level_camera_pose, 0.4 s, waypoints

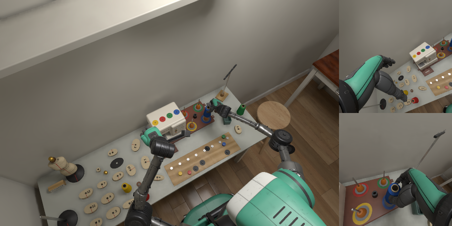R 218 1334 760, -40 91 9, 22 0 98, 22, tips 14 21 124, 14 70 125, 7 45 63, -10 43 56, -22 42 51. L -84 890 345, 0 100 0, 48 0 -88, 96, tips 15 12 123, 21 -106 124, 4 -106 125, -13 -107 122, -28 -104 102. Base. Camera 1507, -3 88 48, 100 4 0
R554833440460591509522500598022t500500500i500500500m500500500r500500500l500500500 L479723336500600500548500412096t500500500i500500500m500500500r500500500l500500500 B500500500

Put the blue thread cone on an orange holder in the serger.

R554844440459591509522500598007t502521495i503480495m500500501 L479722336
